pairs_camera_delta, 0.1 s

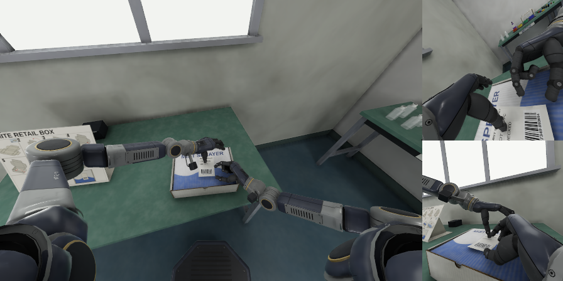R 29 142 641, -85 17 50, -11 -98 14, 19, tips 15 23 124, 15 70 125, 6 44 74, -10 40 66, -21 39 60. L 12 72 705, 31 49 81, -80 59 -5, 96, tips 16 6 123, 21 -106 124, 4 -106 125, -13 -107 122, -28 -104 102. Base. Head 0 48. Camera 1453, 0 -67 -74

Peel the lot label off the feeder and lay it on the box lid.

R: position x=+19 y=-5 z=-11 rotation rx=-0.1 ry=+0.0 rz=+0.0 grip=+33 thumb thumb_x=+0 thumb_y=-25 thumb_z=+0 index index_x=+0 index_y=+25 index_z=+0 middle middle_x=+0 middle_y=+0 middle_z=+0 ring ring_x=+0 ring_y=+0 ring_z=+0 little little_x=+1 little_y=+0 little_z=-1 | L: position x=+0 y=+9 z=+6 rotation rx=+0.7 ry=+0.8 rz=-0.1 thumb thumb_x=-2 thumb_y=+8 thumb_z=-2 index index_x=+0 index_y=+0 index_z=+0 middle middle_x=+0 middle_y=+1 middle_z=+1 ring ring_x=+0 ring_y=+0 ring_z=+0 little little_x=+0 little_y=+0 little_z=+0 | base forward=+0 left=+0 turn_left=+0.0
